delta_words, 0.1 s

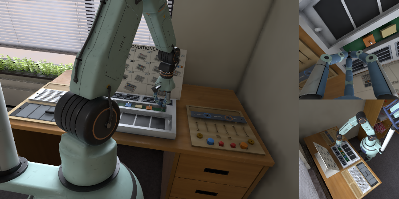R 103 486 725, 1 100 -1, -39 1 92, 10, tips 0 -12 146, 11 7 146, -12 7 146. Base. Camera 562, 4 54 84, 100 -7 0

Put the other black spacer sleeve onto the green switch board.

R right 0 tipaway 1 close 10t500505497i494496496m506496497 B500500500
